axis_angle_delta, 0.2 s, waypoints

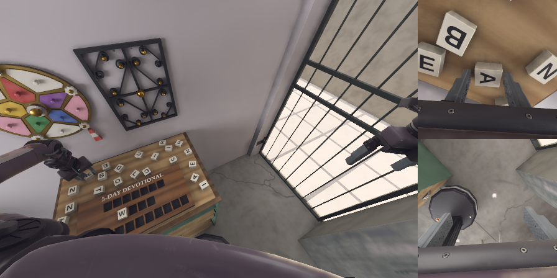R 402 -417 380, 0 0 -100, 0 -100 0, 110. L 356 698 39, 10 18 -98, -88 48 0, 50. Base. Camera 131 14 725, 64 10 -76, 16 -99 0

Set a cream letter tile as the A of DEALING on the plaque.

right position: 0.0 0.0 0.0; rotation: 0.90 0.44 0.01 0.1
left position: -0.1 0.0 0.1; gripper: 2.9
